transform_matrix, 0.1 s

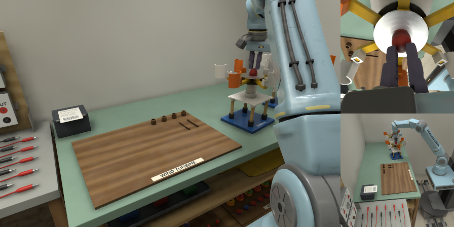R 527 -361 229, 1 1 -100, -92 -40 -1, 12. Base. Camera -38 291 417, 80 -43 -42, -48 -87 -3
matrix: 0.401 -0.916 0.009 0.527 -0.916 -0.401 0.006 -0.361 -0.002 -0.010 -1.000 0.229; gripper: 0.012
base: 0.000 0.000 0.000

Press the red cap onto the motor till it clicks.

matrix: 0.401 -0.916 0.008 0.528 -0.916 -0.401 0.007 -0.361 -0.003 -0.010 -1.000 0.222
